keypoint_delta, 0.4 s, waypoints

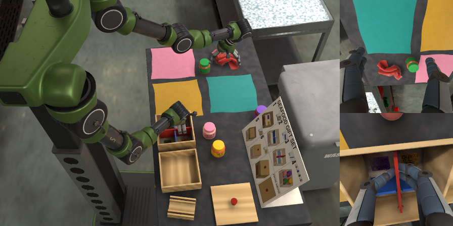R -38 1501 958, 7 99 -9, 9 -10 -99, 0, tips 0 -8 144, 12 9 146, -12 9 146. L 198 1355 1275, 0 100 0, -100 0 7, 126, tips 0 75 145, 12 -74 147, -12 -74 147. Base. Camera 1566, -5 81 58, 100 7 0

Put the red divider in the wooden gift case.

R500500501498500512500498485t500491500i500508500m500508500 L500500500500500500500500500 B500500500
